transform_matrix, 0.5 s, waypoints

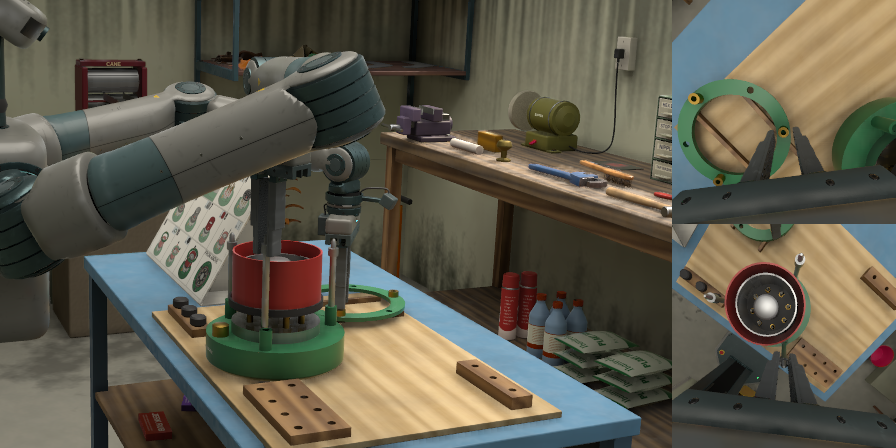R 463 -84 231, 0 0 -100, 51 -86 0, 16. L 694 139 61, 0 0 -100, -53 -85 0, 33. Base. Camera -115 -1632 646, 40 89 -22, 92 -40 4
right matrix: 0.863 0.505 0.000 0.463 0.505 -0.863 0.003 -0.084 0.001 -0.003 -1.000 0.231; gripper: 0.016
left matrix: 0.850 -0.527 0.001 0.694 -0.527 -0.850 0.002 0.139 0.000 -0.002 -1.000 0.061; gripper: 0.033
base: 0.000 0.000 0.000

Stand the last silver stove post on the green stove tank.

right matrix: 0.863 0.505 0.000 0.465 0.505 -0.863 0.003 -0.084 0.001 -0.003 -1.000 0.222; gripper: 0.009
left matrix: 0.850 -0.527 0.001 0.694 -0.527 -0.850 0.001 0.140 0.000 -0.001 -1.000 0.061
